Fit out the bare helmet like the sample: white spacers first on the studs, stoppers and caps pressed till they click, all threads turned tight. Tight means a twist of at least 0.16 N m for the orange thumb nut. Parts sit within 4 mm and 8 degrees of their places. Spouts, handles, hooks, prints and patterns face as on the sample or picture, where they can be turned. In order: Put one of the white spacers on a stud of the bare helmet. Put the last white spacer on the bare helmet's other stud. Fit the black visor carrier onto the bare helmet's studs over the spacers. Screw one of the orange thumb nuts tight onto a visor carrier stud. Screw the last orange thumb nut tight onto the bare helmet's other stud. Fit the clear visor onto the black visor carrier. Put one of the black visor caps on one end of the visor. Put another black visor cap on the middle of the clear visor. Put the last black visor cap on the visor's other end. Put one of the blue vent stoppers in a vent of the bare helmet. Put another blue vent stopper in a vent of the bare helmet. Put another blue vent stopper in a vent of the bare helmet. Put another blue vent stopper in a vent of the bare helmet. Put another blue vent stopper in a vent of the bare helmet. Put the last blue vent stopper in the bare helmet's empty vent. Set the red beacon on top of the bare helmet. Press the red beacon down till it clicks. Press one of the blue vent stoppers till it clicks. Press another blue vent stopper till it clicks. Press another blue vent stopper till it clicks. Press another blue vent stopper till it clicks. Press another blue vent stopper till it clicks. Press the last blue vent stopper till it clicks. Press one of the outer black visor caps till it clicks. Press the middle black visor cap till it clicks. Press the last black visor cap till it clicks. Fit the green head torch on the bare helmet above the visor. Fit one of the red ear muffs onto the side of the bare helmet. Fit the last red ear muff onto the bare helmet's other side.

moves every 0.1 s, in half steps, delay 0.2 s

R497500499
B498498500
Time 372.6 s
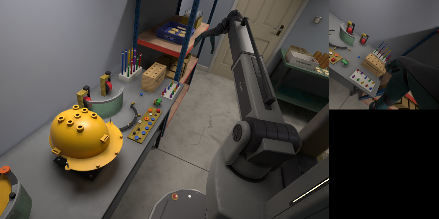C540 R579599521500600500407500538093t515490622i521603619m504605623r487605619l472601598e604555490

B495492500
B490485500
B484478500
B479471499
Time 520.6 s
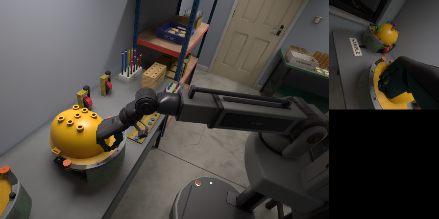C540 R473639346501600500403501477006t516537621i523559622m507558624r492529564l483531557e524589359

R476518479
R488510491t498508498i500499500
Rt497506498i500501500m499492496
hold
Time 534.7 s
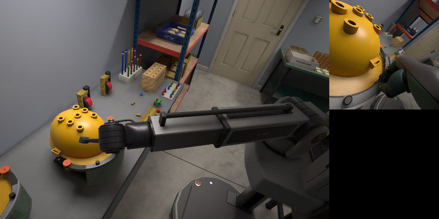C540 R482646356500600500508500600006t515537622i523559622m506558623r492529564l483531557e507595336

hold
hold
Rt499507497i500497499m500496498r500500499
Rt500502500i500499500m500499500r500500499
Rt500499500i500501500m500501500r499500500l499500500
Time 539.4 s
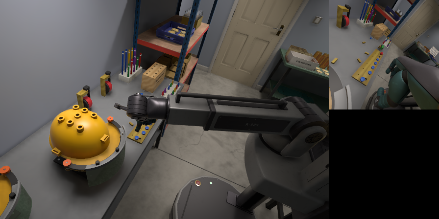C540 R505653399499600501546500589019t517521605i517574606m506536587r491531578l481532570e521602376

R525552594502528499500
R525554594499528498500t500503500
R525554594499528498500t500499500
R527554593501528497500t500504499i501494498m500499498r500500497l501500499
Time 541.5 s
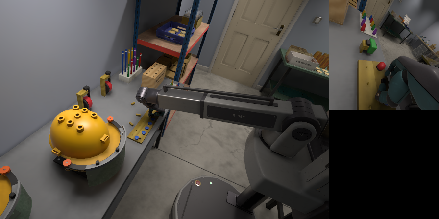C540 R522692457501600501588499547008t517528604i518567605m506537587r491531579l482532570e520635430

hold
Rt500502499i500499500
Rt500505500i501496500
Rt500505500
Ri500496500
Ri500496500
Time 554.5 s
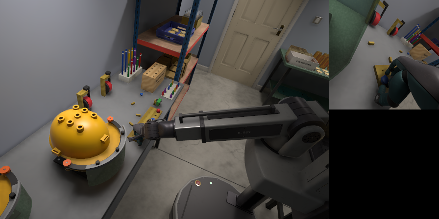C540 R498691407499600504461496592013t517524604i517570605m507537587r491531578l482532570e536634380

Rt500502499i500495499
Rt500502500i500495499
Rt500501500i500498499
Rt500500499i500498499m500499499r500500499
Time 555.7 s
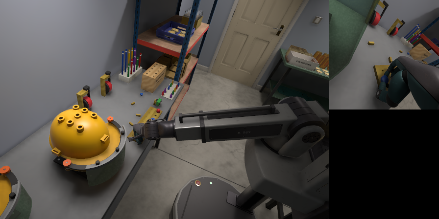C540 R498691407499600504461496592001t518531604i518563605m507533580r492530572l483531563e536634380

R499490503m500499496r500499496l500500497
R500478500m500499496r500499496
R506464494
R512450488500498500500m500500497r500500497l500501499
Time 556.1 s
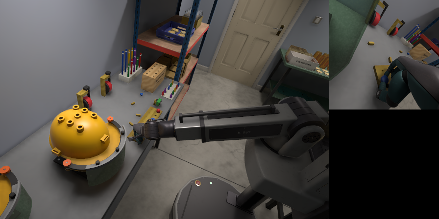C540 R498690407499600504461496592001t518531604i518563605m507532575r492528568l483530559e537632380

R515430482
R515412475498498501500
R514400469498496501500m500501498r500501497
R510396466
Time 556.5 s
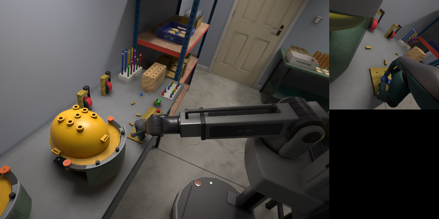C540 R501677404498600504460496592001t518531604i518563605m507532571r492528566l483531557e541619376

R502396464500498500500
R495396464500498500500
R488398463498498501500
R478398459498496501500
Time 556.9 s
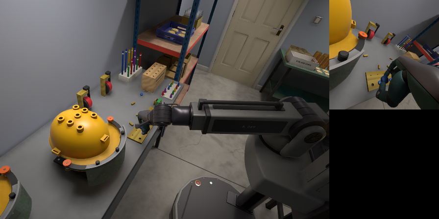C540 R503654396498600504458495591001t518531604i518563605m507533570r492529564l483531557e543600370

R467402459
R457408458500498500500
R442414457500498500500
R429422458502496499500
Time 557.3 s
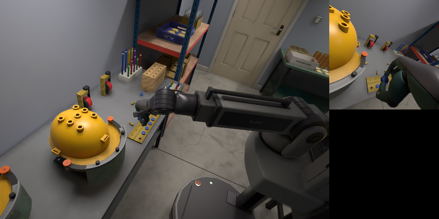C540 R498632386497600503456496590001t518531604i518563605m507533570r492529564l483531557e538583363

R417436461
R407450464500498500500
R400466469499496498500
R395480472
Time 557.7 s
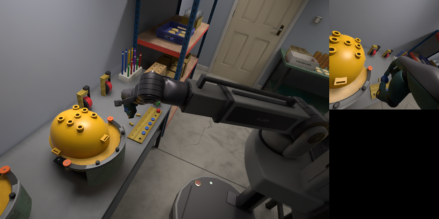C540 R482616377498600504455495589001t518531604i518563605m507533570r492529564l483531557e520570355

R391496476
R391510481
R392524487
R395534492
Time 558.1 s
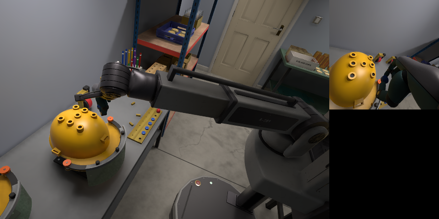C540 R458613370499600504453496588001t518531604i518563605m507533570r492529564l483531557e496568349

R406540498
R419542501
R441538502
R463526504499498503500
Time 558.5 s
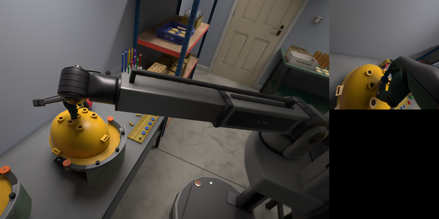C540 R437620368499600504453496588001t518531604i518563605m507533570r492529564l483531557e476575348

R484514505t500504497i501494498
hold
hold
hold
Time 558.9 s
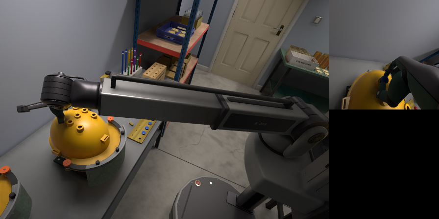C540 R429625368498600504452496588001t518532604i518563605m507533570r492529564l483531557e471578348

hold
hold
R501500502
R503504501
R503508501
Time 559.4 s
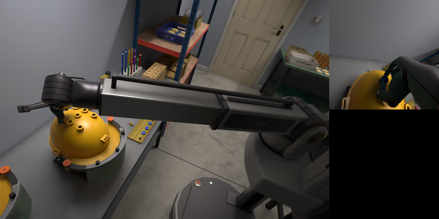C540 R430625368498600504452496588001t518532603i518563606m507533570r492529564l483531557e472578348

R503508501
R501506502
R499506503t499502498
R499508503
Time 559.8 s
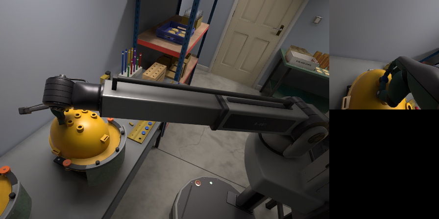C540 R430627368498600504452496588001t518532603i518563606m507533570r492529564l483531557e472580348

R501508502
hold
hold
R499502503t500501499i501495497
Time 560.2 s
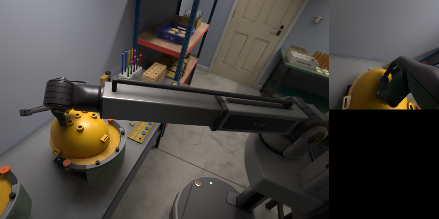C540 R430628368498600504452496588001t518532603i518563606m507533570r492529564l483531557e472581348

Ri500498499r500500499
Rt500499500i500501500r500500499l500500499
Rr499500500l499500500
Rt500498500i500501500r499500500l500500501
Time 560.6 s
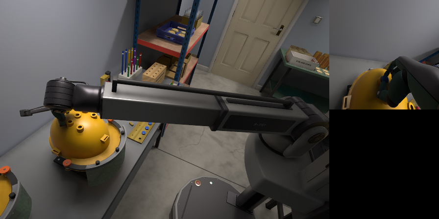C540 R430628368498600504452496588001t518532603i518564606m507533570r492529564l483531557e472581348

Rr500500501l500500501
Rt500496500i500503500r501500500l501500500
Rt499492503i499507500m500500505r500500503l500500502
Rt499493502i499506500m500501510r500501507l500500507
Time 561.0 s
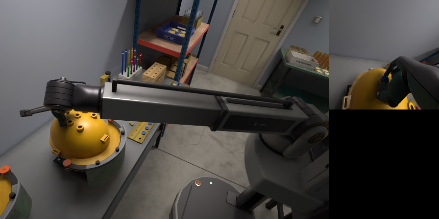C540 R430628368498600504452496588004t518530602i518566606m507533570r492529565l482531557e472581348

Rt499497501i499503500m500502511r499501506l500501510
R501496502t500500499m499503510r499502509l500501507
R501486502i500499499m499503507l500501504
R502476503m500501503r500501503l500501502
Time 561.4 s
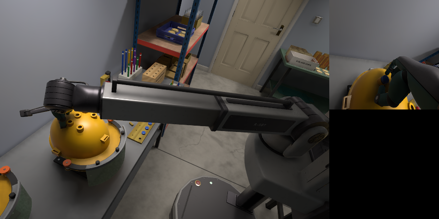C540 R430628368498600504452496588014t517523604i517572606m507534580r492530572l482531564e472581348

R511472507500496500500m500501503r500501502l500501505
R523472515500492500500
R546476526500486500500l500500503
R567482539498480501500
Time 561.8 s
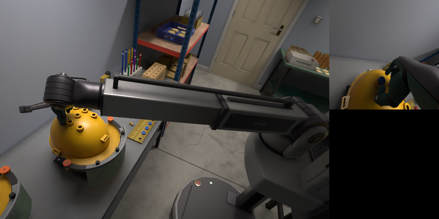C540 R432623369498600504451496587014t517524604i517571605m506536585r491531577l482532569e475576349

R582494552498476501500
R586506558499474503500
R582524561498472504500
R579538563497472502500
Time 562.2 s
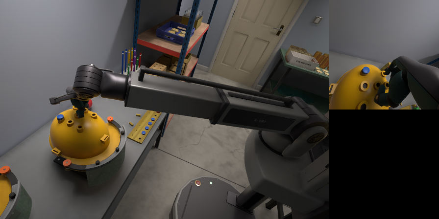C540 R447621378496600503437496578014t517524604i517571605m506536586r491532578l482532570e497575362

R573552561498474501500
R567562558498474501500
R560568555498474501500
R559574553499474498500
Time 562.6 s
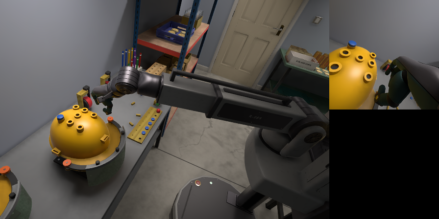C540 R464631391494600500422495563014t517524604i517571605m506536586r491532578l482532570e517585378

R557576550499472498500
R555578546500472500500
R557580545502474499500
R559580544503474498500
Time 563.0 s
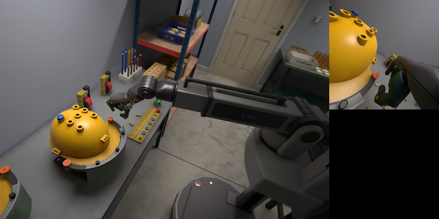C540 R477647401494600498411496545014t517524604i517571605m506536586r491532578l482532570e532599391

R558580543503472498500
R559578542503472498500
R561578541503474498500
R560578539503474498500
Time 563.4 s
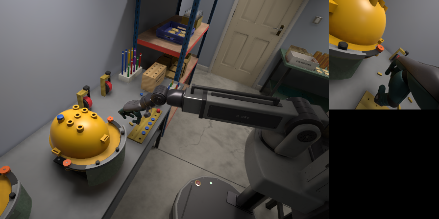C540 R490665410495600499403496525014t517524604i517571605m506536586r491532578l482532570e545613402

R556572536502476499500
R551560531502480499500
R539544523502488499500
R525530515
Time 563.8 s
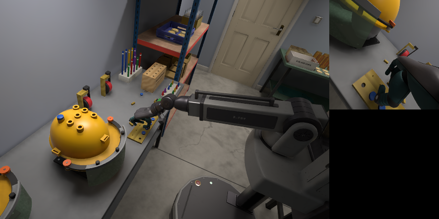C540 R503681418495600500400495507014t517524604i517571605m506536586r491532578l482532570e555626412

R511516507
hold
hold
R495504496
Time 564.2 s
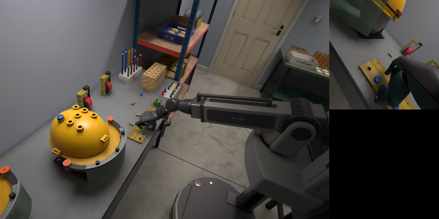C540 R507687421495600500400495503014t517524604i517571605m506536586r491532578l482532570e558629414

R492512491
R492518491
R495520491
R497520495
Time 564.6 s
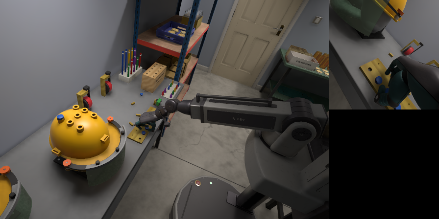C540 R506688419496600501400496504014t517524604i517571605m506536586r491532578l482532570e557631412

R498518501
R499512503
hold
Rt500500501
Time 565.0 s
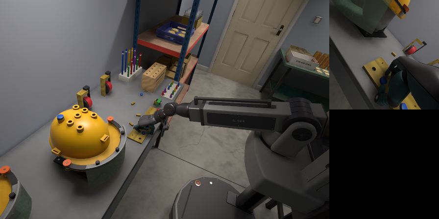C540 R506692418496600501400496504014t517524603i517571605m506536586r491532578l482532570e557634412

hold
Rt500501501i500499500
Rt501505500i501495500
hold
R498502501i500495500
Ri500495500
Rt500502501
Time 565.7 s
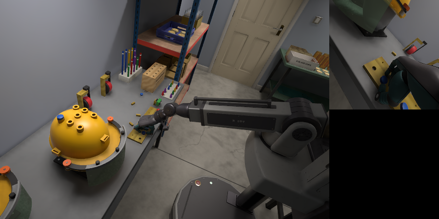C540 R506692418496600501400496504008t518528603i518567605m506536586r491532578l482532570e557634412

Ri501495499
Rt499499500i500499499
Rt500501499i501497498m500500498r500499498l501500499
Rt500503498i501496497m500498496r500499496l502499496
